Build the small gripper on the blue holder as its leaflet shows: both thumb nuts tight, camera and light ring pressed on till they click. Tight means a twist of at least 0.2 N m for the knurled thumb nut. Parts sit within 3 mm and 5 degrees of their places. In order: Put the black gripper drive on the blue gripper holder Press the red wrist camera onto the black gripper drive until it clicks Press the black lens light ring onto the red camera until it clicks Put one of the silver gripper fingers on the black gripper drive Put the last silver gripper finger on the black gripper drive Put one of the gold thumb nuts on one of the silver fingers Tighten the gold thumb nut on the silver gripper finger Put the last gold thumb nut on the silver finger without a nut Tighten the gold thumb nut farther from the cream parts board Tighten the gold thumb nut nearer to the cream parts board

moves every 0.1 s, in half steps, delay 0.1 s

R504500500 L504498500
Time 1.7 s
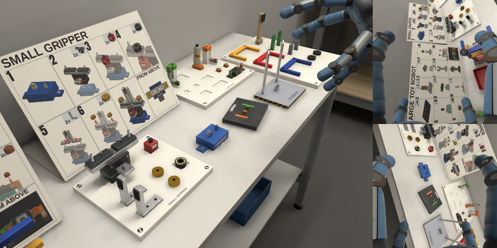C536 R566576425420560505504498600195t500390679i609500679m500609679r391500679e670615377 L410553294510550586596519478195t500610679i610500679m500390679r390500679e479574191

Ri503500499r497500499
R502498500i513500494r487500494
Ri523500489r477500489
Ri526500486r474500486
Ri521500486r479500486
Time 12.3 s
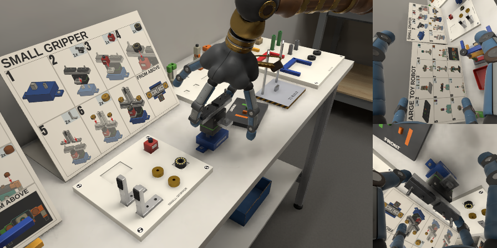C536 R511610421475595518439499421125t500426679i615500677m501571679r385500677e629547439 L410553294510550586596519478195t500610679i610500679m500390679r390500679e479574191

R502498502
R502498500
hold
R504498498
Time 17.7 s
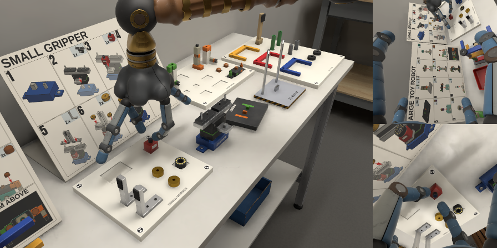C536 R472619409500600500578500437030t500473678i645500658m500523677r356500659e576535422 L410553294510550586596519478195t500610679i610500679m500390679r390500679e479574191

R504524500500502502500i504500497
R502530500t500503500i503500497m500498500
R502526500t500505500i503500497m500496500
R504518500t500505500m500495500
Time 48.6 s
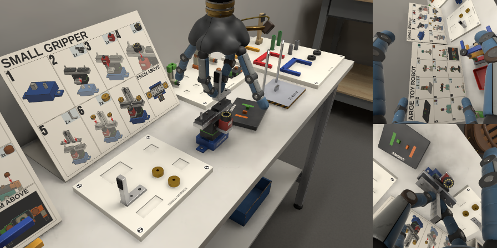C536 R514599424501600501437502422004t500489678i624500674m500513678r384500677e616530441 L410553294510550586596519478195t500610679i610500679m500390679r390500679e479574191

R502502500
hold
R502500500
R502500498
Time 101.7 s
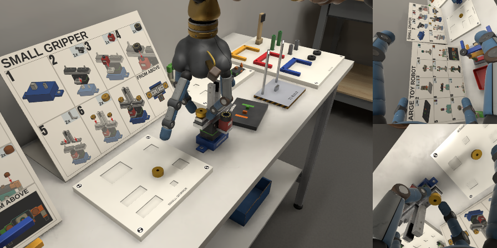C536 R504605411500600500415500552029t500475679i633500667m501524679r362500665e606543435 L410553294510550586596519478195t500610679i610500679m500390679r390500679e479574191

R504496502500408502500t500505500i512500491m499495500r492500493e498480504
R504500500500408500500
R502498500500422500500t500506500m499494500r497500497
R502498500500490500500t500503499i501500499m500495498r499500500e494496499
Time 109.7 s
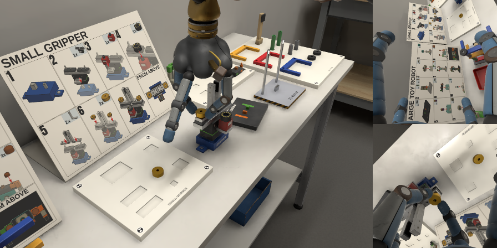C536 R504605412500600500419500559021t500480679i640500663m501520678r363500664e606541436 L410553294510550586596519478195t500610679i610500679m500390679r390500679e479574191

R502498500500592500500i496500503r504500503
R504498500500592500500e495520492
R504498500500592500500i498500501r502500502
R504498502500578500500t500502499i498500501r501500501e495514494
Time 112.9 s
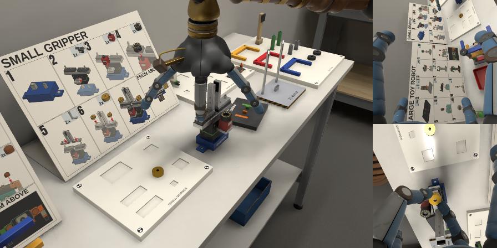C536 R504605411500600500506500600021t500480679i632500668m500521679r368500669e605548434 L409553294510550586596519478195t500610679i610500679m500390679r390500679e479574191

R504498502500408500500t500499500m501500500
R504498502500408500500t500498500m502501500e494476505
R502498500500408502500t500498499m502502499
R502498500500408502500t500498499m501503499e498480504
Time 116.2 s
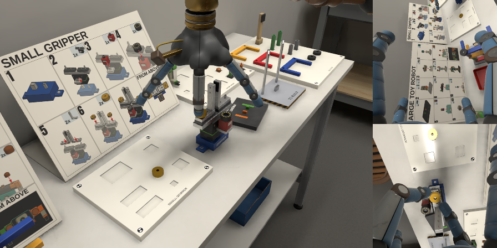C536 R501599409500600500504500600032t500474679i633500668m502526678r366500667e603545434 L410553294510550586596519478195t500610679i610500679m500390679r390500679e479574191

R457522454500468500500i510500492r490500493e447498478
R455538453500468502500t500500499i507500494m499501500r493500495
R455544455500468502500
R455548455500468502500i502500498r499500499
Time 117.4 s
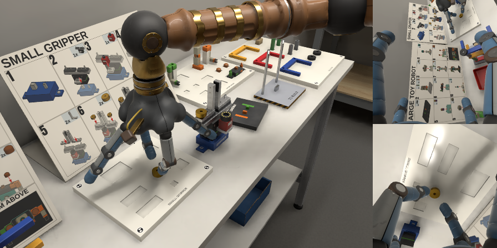C536 R478622387500600500452500588036t500472678i646500658m500528679r356500659e578550419 L410553294510550586596519478195t500610679i610500679m500390679r390500679e479574191

hold
R502500500
R502504500
R502510502
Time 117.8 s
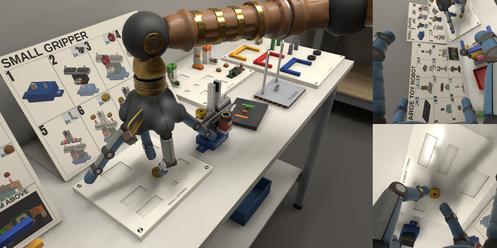C536 R478622387500600500452500588036t500472678i646500658m500528679r356500659e578550419 L409553294510550586596519478195t500610679i610500679m500390679r390500679e479574191

R502518502
R502524500t500502500m500498500r498500498e497506494
R504520500t500504500m500495500
R504512500t500504500
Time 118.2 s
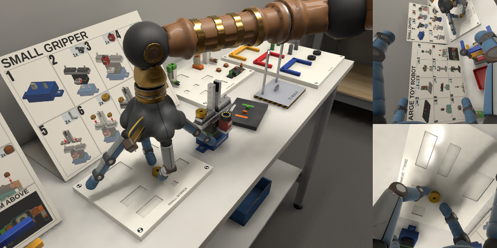C536 R478627387500600500452500588034t500474678i646500658m500527679r356500660e578552418 L410553294510550586596519478195t500610679i610500679m500390679r390500679e479574191

Rt500504500m500495500
Rt500504500m500496500
R502500500t500504500m500496500
Rt500504500m500495500
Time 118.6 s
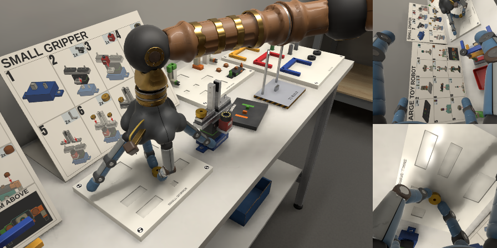C536 R478628387500600500452500588023t500479679i646500658m500521679r357500660e578553418 L410553294510550586596519478195t500610679i610500679m500390679r390500679e479574191

Rt500500499m500499500
Rt500503498i496500503m500495497r499500499
Ri493500506r502500502
Rt500504499i492500506r504500503
R504496500i492500506r504500503
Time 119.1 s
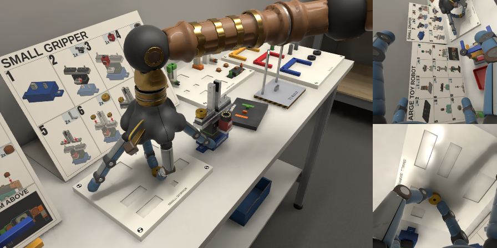C536 R478628387500600500452500588020t500479678i642500661m500520678r358500661e578553418 L409553294510550586596519478195t500610679i610500679m500390679r390500679e479574191

Ri492500506
R502494500i493500505r505500504
R502488500
R502484500
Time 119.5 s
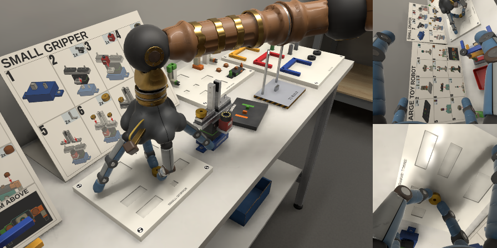C536 R478628387500600500452500588020t500480679i633500668m500520678r363500665e578552418 L409553294510550586596519478195t500610679i610500679m500390679r390500679e479574191

R504476500i498500501r501500500
R504466502
R507444505
R509424507t500504498r504500502e497462512
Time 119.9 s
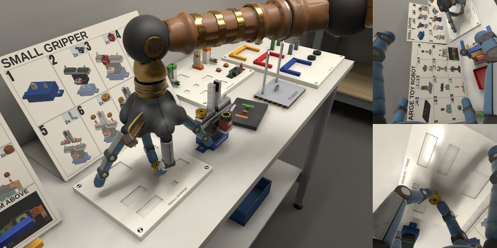C536 R478622387499600500452500588020t500480679i629500670m500520678r367500668e578551419 L410553294510550586596519478195t500610679i610500679m500390679r390500679e479574191

R515412512e500454516
R523410522e508456519
R529412529e519462522
R538418538500502498500e527464525
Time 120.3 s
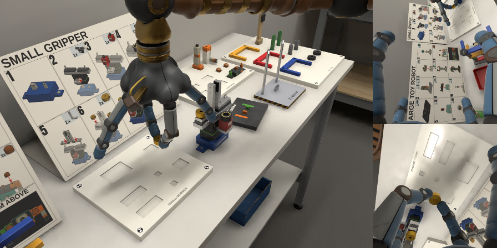C536 R481604390499600500452499588020t500480679i629500670m500520678r370500669e581542424 L409553294510550586596519478195t500610679i610500679m500390679r390500679e479574191

R547428547e535466528
R554438554500502498500e546470531
R559448562e554474532
R562458566498502500500e560454536
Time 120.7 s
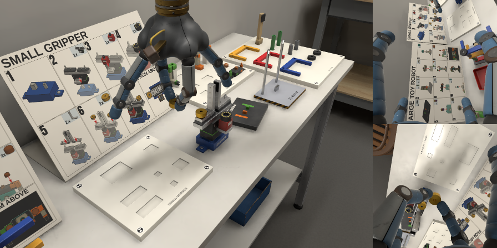C536 R490588400499600501453499588020t500480679i629500670m500520678r370500669e590534431 L410553294510550586596519478195t500610679i610500679m500390679r390500679e479574191

R566468567e566452535
R568476569500502498500e565476527
R568490571500504498500e565500521
R566504569e562508517
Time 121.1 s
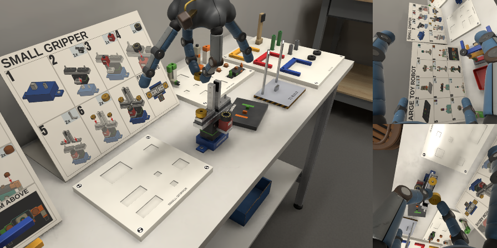C536 R504581415499600500454499589020t500480679i629500670m500520678r370500669e606526439 L410553294510550586596519478195t500610679i610500679m500390679r390500679e479574191

R561528564e562520513
R552548555500502500500e553526508
R536566536e534534502
R520572520e514540496
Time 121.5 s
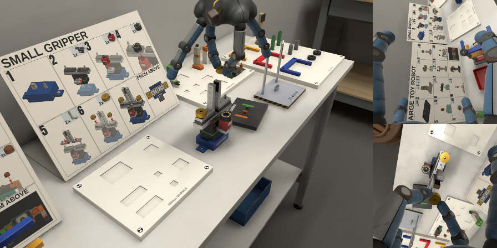C536 R517587429499600500456500590020t500480679i629500670m500520678r370500669e621530442 L410553294510550586596519478195t500610679i610500679m500390679r390500679e479574191

R509558507e506532495
R504534502
R504516500
hold
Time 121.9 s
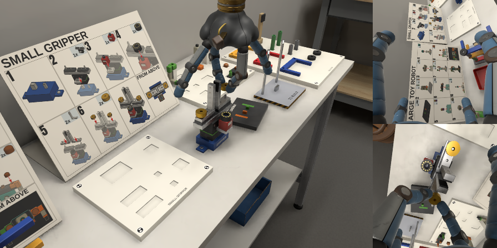C536 R520599432499600500456500590020t500480679i629500670m500520678r370500669e624537441 L409553294510550586596519478195t500610679i610500679m500390679r390500679e479574191

hold
hold
R504504500
R504508498
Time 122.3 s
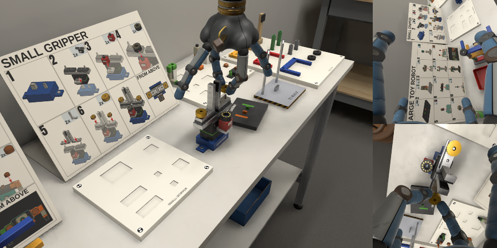C536 R520600432499600500456500590020t500480679i629500670m500520678r370500669e625537441 L410553294510550586596519478195t500610679i610500679m500390679r390500679e479574191

R504508498m501496499r501500501
R504506500
hold
R502500502
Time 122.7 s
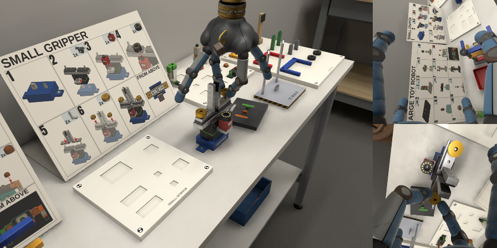C536 R520602432499600500456500590020t500480679i629500670m501521679r371500670e625539441 L410553294510550586596519478195t500610679i610500679m500390679r390500679e479574191

R502500500
hold
R504500498m499495497
R506500499
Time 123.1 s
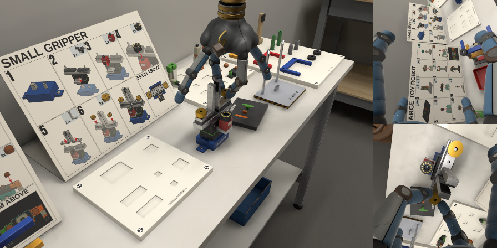C536 R520602432499600500456500590020t500481679i629500670m501521679r371500670e625539441 L410553294510550586596519478195t500610679i610500679m500390679r390500679e479574191

R504500502
R502502502500500498500
R502504502
R502506500
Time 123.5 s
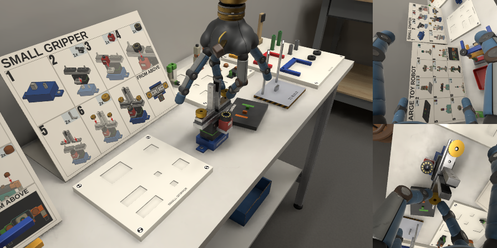C536 R520603432500600500456500590020t500480679i629500670m500520679r371500670e625539441 L410553294510550586596519478195t500610679i610500679m500390679r390500679e479574191

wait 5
R504500500
R504502500
hold
hold
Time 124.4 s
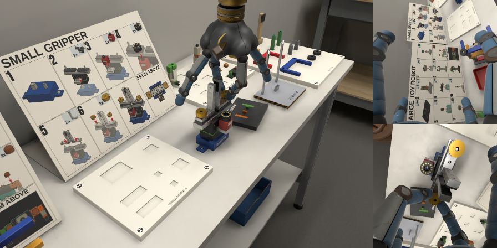C536 R520604432500600500456500590020t500481678i629500670m500520678r371500670e624540441 L410553294510550586596519478195t500610679i610500679m500390679r390500679e479574191

R502500500500528500500
R502500500500556500500e496512496
R504500500500562500500
R504502500500556500500t500502499i501500500m500497499r499500500
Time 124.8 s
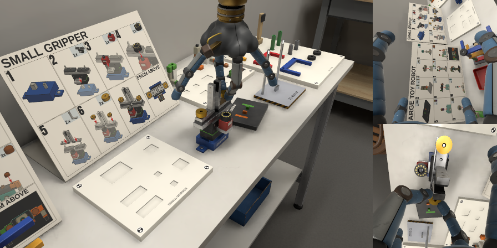C536 R520604432500600500482500598020t500481678i629500670m501520678r371500670e624541441 L410553294510550586596519478195t500610679i610500679m500390679r390500679e479574191

R502504500500524502500t500501500i501500500m499499500e496506498
R502506502500486502500t500499500i499500500m499500500r501500500
R502506502500448500500t500499500m499501500r501500500
R502502500500418500500t500498500m500502500e494482503
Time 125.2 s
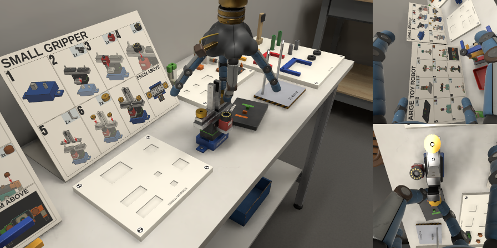C536 R520605432500600500488500599022t500479679i629500670m500521679r372500671e625542440 L410553294510550586596519478195t500610679i610500679m500390679r390500679e479574191

R502498500500408500500t500498500i501500500m500503500
R504498500500408500500t500497499m501503499e498478504
R502498500500408502500
R504496502500408502500t500498500i507500495m500501500r492500495
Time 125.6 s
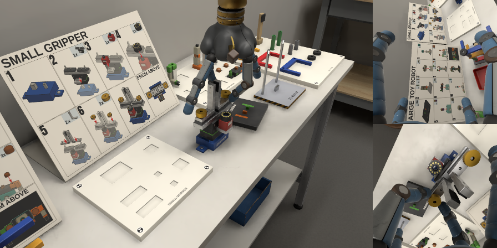C536 R520605432500600500426500568028t500476678i630500670m501524678r371500670e624538441 L410553294510550586596519478195t500610679i610500679m500390679r390500679e479574191

R504498500500408500500i512500491m499501501r488500492e496484502
R502500500500408500500t500501501i515500488m499499501r485500488
R502498500500408500500t500504500m500496500e490484501
R504498500500420500500t500505500m500495500r494500495
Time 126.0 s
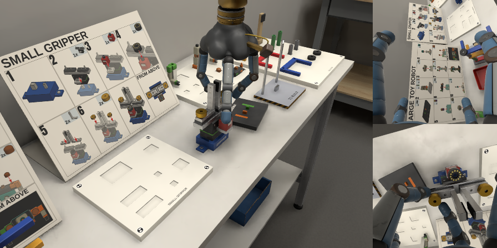C536 R520605432500600500400500502029t500476679i642500660m500525679r358500661e625535442 L410553294510550586596519478195t500610679i610500679m500390679r390500679e479574191

R502498500500488500500t500505500m500495500
R502500500500560500500t500502499i501500500m500497498e498508498
R502500500500590500500t500502498i497500503m500496497r506500505
R504500500500594500500t500504498i493500506m499495498r507500506
